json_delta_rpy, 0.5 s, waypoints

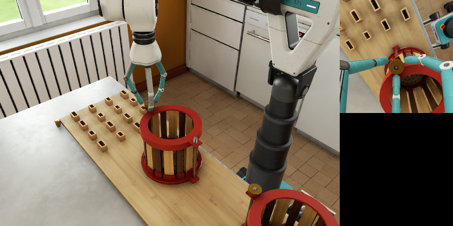R 499 -166 1087, 0 0 -100, -55 84 0, 36, tips 0 -24 199, 21 12 200, -21 12 200. Base. Camera 906 454 1635, -48 -61 -62, -78 63 -2

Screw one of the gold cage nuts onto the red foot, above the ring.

{"arm": {"position": {"x": -0.4, "y": -0.5, "z": 0.0}, "rotation": {"roll": 0.1, "pitch": 0.0, "yaw": 74.3}, "grip": 0.20, "thumb": {"thumb_x": 0.0, "thumb_y": -0.1, "thumb_z": 0.0}, "index": {"index_x": 0.0, "index_y": -0.1, "index_z": 0.1}, "middle": {"middle_x": 0.1, "middle_y": 0.0, "middle_z": 0.1}}, "base": {"forward": 0.0, "left": 0.6, "turn_left": 0.0}}
